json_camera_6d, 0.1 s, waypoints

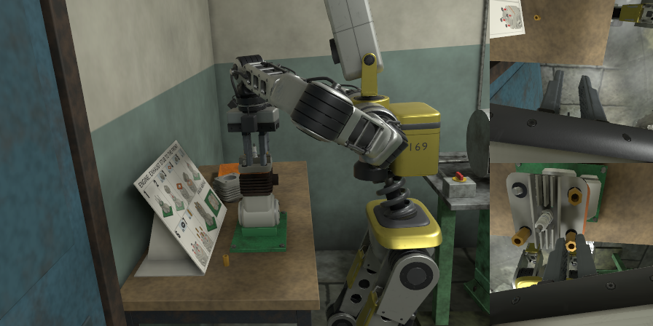R 59 -50 1320, 8 95 29, -19 -28 94, 13. L 27 -7 1037, 8 95 29, 96 1 -29, 22. Base. Camera 616, -8 -95 -30
{"right": {"position": [0.059, -0.050, 1.320], "rotation": [-0.978, 0.130, -0.162, -0.193, -0.276, 0.942], "gripper": 0.013}, "left": {"position": [0.027, -0.007, 1.037], "rotation": [0.280, -0.305, 0.910, 0.956, 0.006, -0.292], "gripper": 0.022}, "base": [0.000, 0.000, 0.000]}

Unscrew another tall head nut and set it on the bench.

{"right": {"position": [0.060, -0.051, 1.319], "rotation": [-0.804, 0.236, -0.546, -0.589, -0.196, 0.784], "gripper": 0.006}, "left": {"position": [0.027, -0.007, 1.037], "rotation": [0.267, -0.303, 0.915, 0.960, 0.004, -0.279], "gripper": 0.022}, "base": [0.001, 0.000, 0.000]}
